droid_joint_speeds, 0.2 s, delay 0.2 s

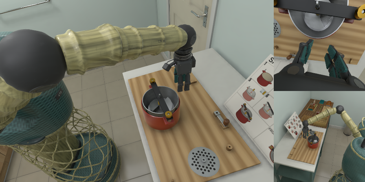R joints 126 10 49 85 -48 -66 40, 796 59 181, 0 0 -100, -21 98 0, 49. Torso joints 609. Camera 758 -513 747, -21 67 -72, 98 13 -16

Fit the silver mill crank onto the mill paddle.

[-0.34, 0.04, 0.22, -0.41, -0.26, -0.20, -1.75, 0.57, -0.002]
